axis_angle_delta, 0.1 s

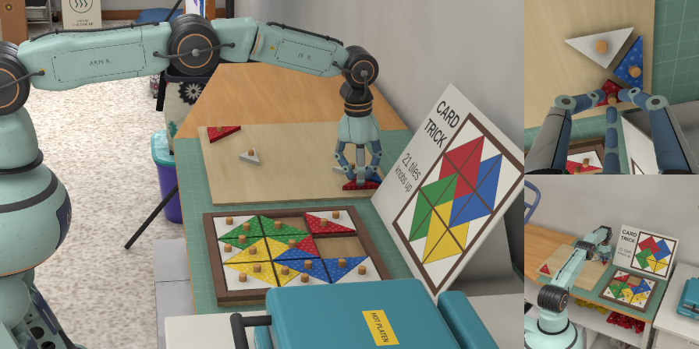R 721 32 35, 8 0 -100, 77 -64 6, 23, tips 0 -19 147, 17 10 147, -17 10 147. Base. Camera 249 -1655 842, 14 90 -42, 99 -14 2

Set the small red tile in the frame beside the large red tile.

position: 0.0 0.0 0.0; gripper: 2.0; thumb: 0.0 0.0 0.0; index: -0.4 -0.2 0.0; middle: 0.4 -0.2 0.0
